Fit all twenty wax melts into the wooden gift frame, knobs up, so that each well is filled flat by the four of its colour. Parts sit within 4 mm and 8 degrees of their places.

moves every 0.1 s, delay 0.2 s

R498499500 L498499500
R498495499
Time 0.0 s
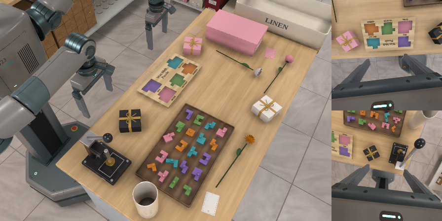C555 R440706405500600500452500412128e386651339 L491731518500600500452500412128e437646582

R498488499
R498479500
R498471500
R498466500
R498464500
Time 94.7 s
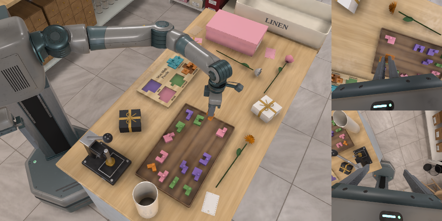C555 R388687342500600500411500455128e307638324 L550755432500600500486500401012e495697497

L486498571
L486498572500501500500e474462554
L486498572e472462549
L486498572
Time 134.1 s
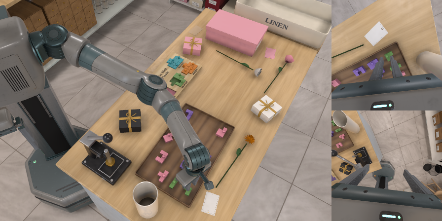C555 R388687342500600500411500455128e307637325 L525773349499600501422500438025e486711425

hold
hold
hold
hold
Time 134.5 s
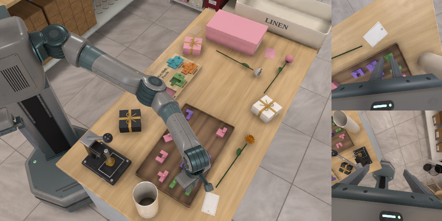C555 R388687342500600500411500455128e307637324 L526774349500600500422500438025e486712425

L498501501
L497506501500498500500
L497510500500498500495
L497511500
L498510501
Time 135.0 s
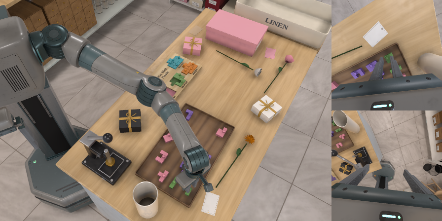C555 R388687342500600500411500455128e307637324 L525776349500600500422500437025e486713424

L498507501
L498504501
hold
L498499501500500499488
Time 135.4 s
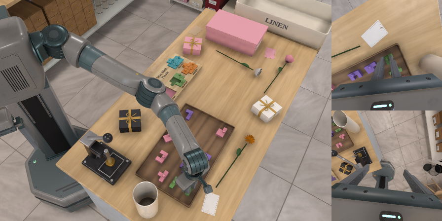C555 R388687342500600500411500455128e307637324 L525779349500600501423500436020e485714424

hold
hold
hold
L499499501499500500495
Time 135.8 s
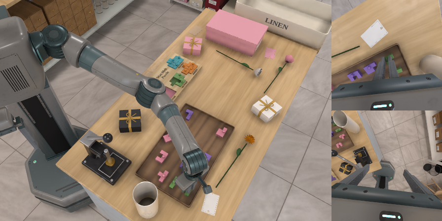C555 R388687342500600500411500455128e307637324 L525779349500600501423501436012e485714425

hold
hold
L498499501500500500500
hold
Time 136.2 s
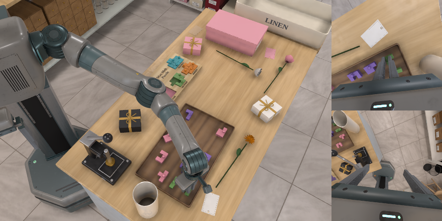C555 R388687342500600500411500455128e307637324 L525779349500600500423500436012e486715425

hold
L498493501
L498485501
L499471501
L498459503
L497448511
L496444522
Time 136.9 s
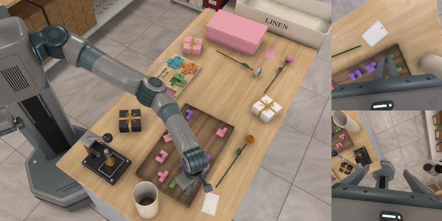C555 R388687342500600500411500455128e307637324 L525774349500600500423500436012e487712426

L495451540
L494464555500501500500
L493479566e519500566
L492490572501501501500e516501570
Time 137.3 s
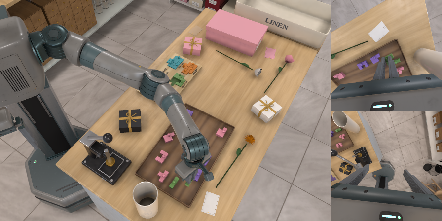C555 R388687342500600500411500455128e307637324 L524758356501600500423500436012e492708437

L492496574e513497573
L491498575501501501500e509496573
L491499575e505493575
L491499575e501489575
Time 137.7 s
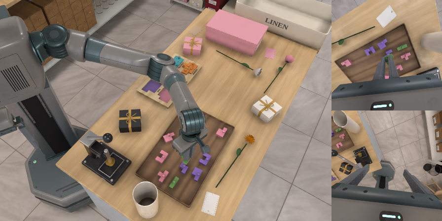C555 R388687342500600500411500455128e307638324 L523755379501600500422501437012e497707461

L491499575e497484575
L491499575501501501500e494475573
L492499575e490469572
L492499574500501501500
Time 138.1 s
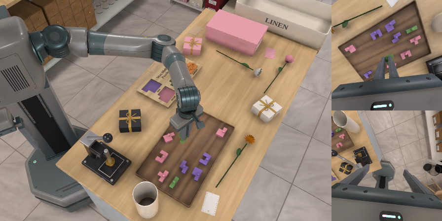C555 R388687342500600500411500455128e307638324 L520755402501600500422501438012e496702486

L492498574500501501500
L491498574
L491498574
L491498574
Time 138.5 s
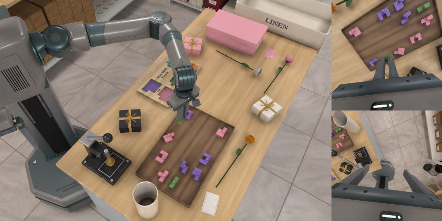C555 R388687342500600500411500455128e307638324 L518755426501600500421501439012e490689510

L492498574500501501500
L492498574
L492498574500501500500
L492498574
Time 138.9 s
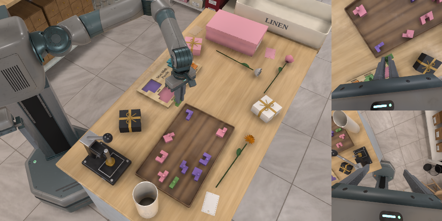C555 R388687342500600500411500455128e307638324 L516755450500600500420500439012e479672529

L492499573
L492502571500501500500
L493510564
L494519555e476494521
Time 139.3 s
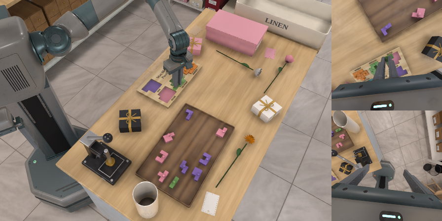C555 R388687342500600500411500455128e307638324 L514755473500600500420500440012e465660541

L495528541e488501512
L496532527e498505504
L497532515e504506499
L498527507e508509496
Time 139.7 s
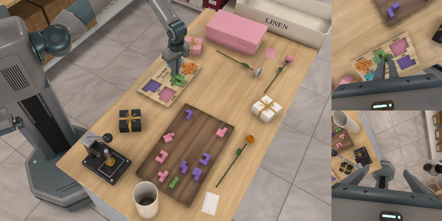C555 R388687342500600500411500455128e307638324 L513762490500600499420500441012e459658547

L499520503
L499514502
hold
L498503501
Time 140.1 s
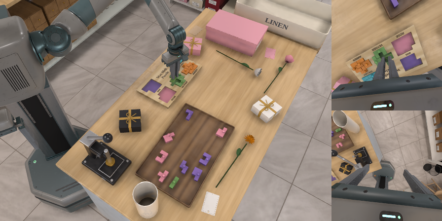C555 R388687342500600500411500455128e307638324 L512771492500600500420500441012e461661546

hold
hold
hold
hold
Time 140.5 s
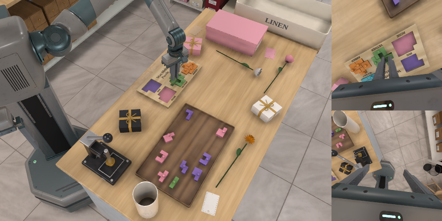C555 R388687342500600500411500455128e307638324 L512772493500600500420500441012e461661546

L499501501500501500500
L499503501
L499505501
L499506500
L498507500
L498507500
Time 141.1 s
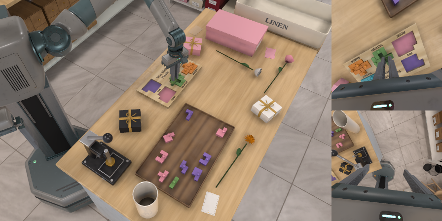C555 R388687342500600500411500455128e307638324 L512774493500600500419500441012e462661545

L498507501
L498506501
L499506501
L499506500
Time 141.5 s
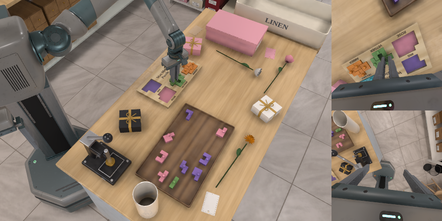C555 R388687342500600500411500455128e307638324 L512776493500600500419500441012e463662545

L499506500
hold
L499502500
hold
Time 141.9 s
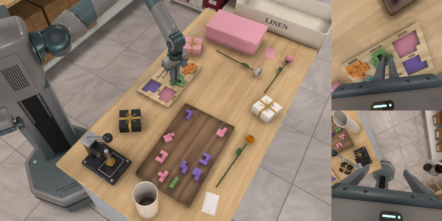C555 R388687342500600500411500455128e307638324 L512778493500600500419500441012e464663544

hold
hold
L498499500500500500510
L498499500500500500508
hold
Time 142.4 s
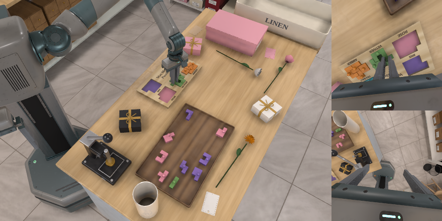C555 R388687342500600500411500455128e307638324 L512779493500600500419500441012e464663544

L499499501
L499496501
L499489501
L499479498
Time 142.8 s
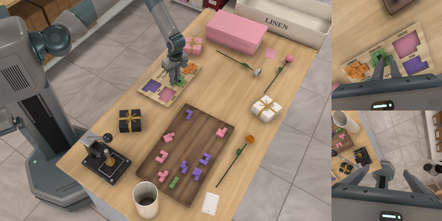C555 R388687342500600500411500455128e307638324 L512779493500600500419500441020e464663544

L498469491500498500500
L498466476500497500505
L497470458500496500500
L498479443500496500500
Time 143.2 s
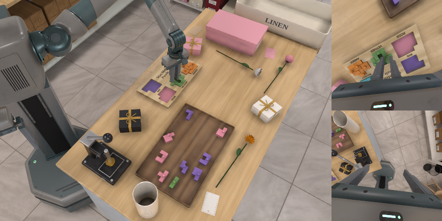C555 R388687342500600500411500455128e307638324 L512771490500600500420500440020e462661545

L498489433500495500500
L497495429500495500500
L497498428500494500500
L497498428500494499500
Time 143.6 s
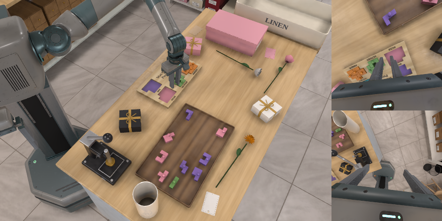C555 R388687342500600500411500455128e307638324 L512766470500600500423500436025e471665537

L496498428499494499500
L496499427499495499500
L497499427499495500500
L497499427500495500500
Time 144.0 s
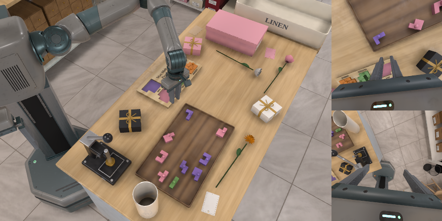C555 R388687342500600500411500455128e307638324 L511766447500600500427501431025e483677524

L497499427500495500500
L496499427500495500500
L496499427499494500500
L496498427499494499500
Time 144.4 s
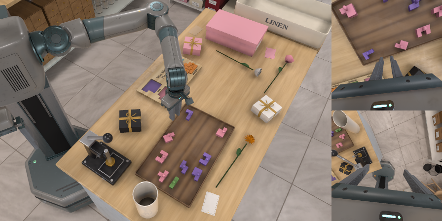C555 R388687342500600500411500455128e307638324 L511766424499600501431500427025e492693506

L497498428499494499500
L496498427500495499500
L497499427500495499500
L496499427500495499500
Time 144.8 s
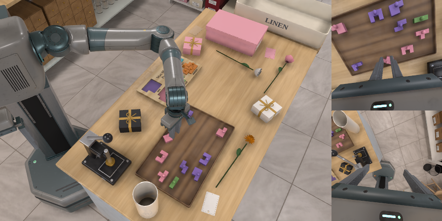C555 R388687342500600500411500455128e307638324 L511766400500600500436500423025e496706484

L496499429500495499500
L496499432500495499500
L497500437499495499500
L497503444499496499500
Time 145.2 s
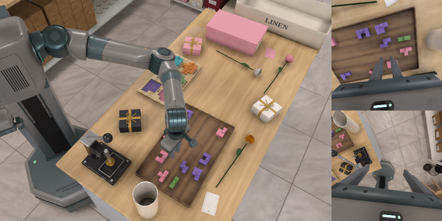C555 R388687342500600500411500455128e307638324 L510766377499600501441500419025e495713459

L497507452499496499500
L498511462
L498515474500498499500
L498517485
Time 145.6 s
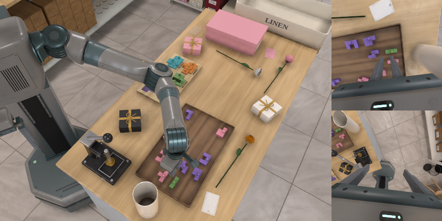C555 R388687342500600500411500455128e307637324 L509768360500600500444500417025e492715442

L498514494
L499510499
L499505500499499500500
hold
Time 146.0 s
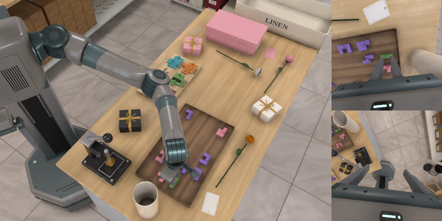C555 R388687342500600500411500455128e307637324 L509774356500600501445501416025e490718438

hold
hold
hold
L498503500
L498508500500500500495
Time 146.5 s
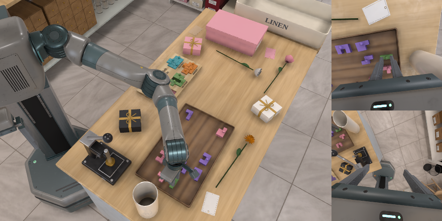C555 R388687342500600500411500455128e307638324 L509774356500600500446500416025e490718439

L498511499
L499512500
L499509500
L498506500
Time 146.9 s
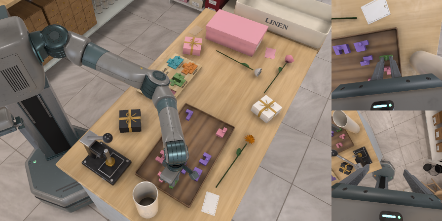C555 R388687342500600500411500455128e307638324 L509778356500600500446500416020e489719438

hold
L498500501500500499488
hold
L499499501
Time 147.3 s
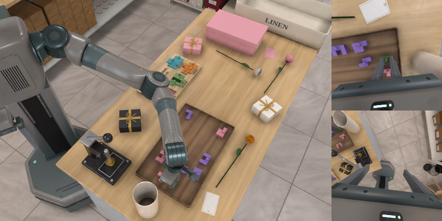C555 R388687342500600500411500455128e307638324 L509779356500600500446500416012e489720438

hold
L499499501500500500495
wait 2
L499493500
L499485500
L499472501500502500500
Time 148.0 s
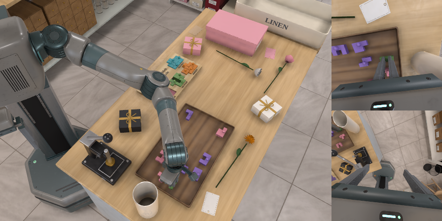C555 R388687342500600500411500455128e307638324 L509779356500600500446500416012e489720438

L498461503500504500500
L498450510500509500500
L499444520500514500500
L500450538500518500500e516469532
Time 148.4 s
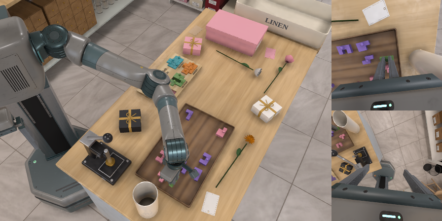C555 R388687342500600500411500455128e307638324 L509769356500600500442500418012e490716439

L501462553500520500500e517473549
L501478565500520501500e515481562
L501489571501520501500e511487566
L501496573501521501500
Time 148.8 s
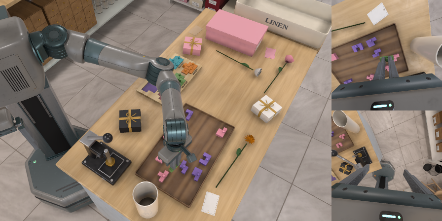C555 R388687342500600500411500455128e307638325 L510756370501600499427500432012e496708453

L501498573501521501500
L501499573501521501500
L501498573501520501500
L501498573501520500500
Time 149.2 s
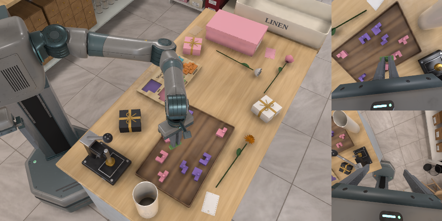C555 R388687342500600500411500455128e307638324 L511755394500600500413500450012e497704477

L501498573500520500500
L501498573500521500500
L501498573500521501500
L501498573500520501500
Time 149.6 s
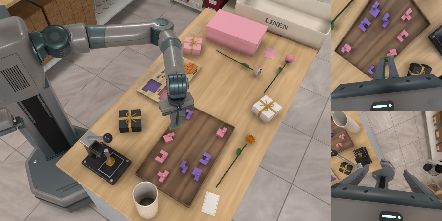C555 R388687342500600500411500455128e307638324 L512755417501600500404501471012e494695500

L501498573500520500500
L501498573501520500500
L501498573501521500500
L501498573501521500500
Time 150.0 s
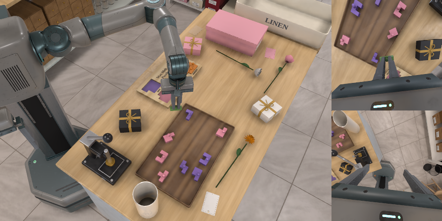C555 R388687342500600500411500455128e307638324 L513755440500600500400500494012e485680521

L501498573500520500500e462464544
L501498573500520500500e461469541
L501498573500520500500e461475538
L501500572500520500500
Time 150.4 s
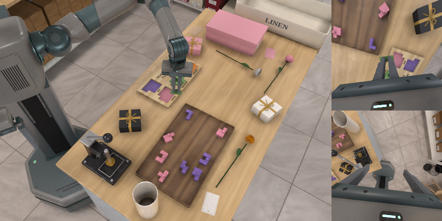C555 R388687342500600500411500455128e307638324 L514755463500600500401500517012e473668536

L501504570500520500500
L501512562500519500500
L501521552501517500500
L500528538501515500500
